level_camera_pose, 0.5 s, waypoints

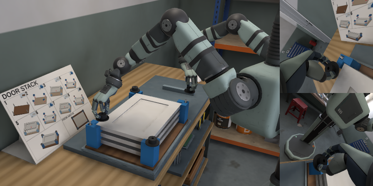R 256 518 1254, 0 100 2, 29 2 -96, 25, tips 12 21 104, 21 58 105, 5 59 104, -8 36 47. L -131 524 976, 1 100 -1, 68 0 73, 25, tips 12 -20 105, 20 -57 105, 5 -59 105, -9 -36 47. Base. Camera 716, 1 41 91, 100 -3 0
R564629563500600502529502404025t500500500i500500500m500500500r500500500 L467631494501600499568500573025t500500500i500500500m500500500r500500500 B500500500

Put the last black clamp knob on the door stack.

R564629564500600502529501404010t501513497i498494499m500494498 L467631494501600499568500573010t501490498i499503499m500506498 B493570451
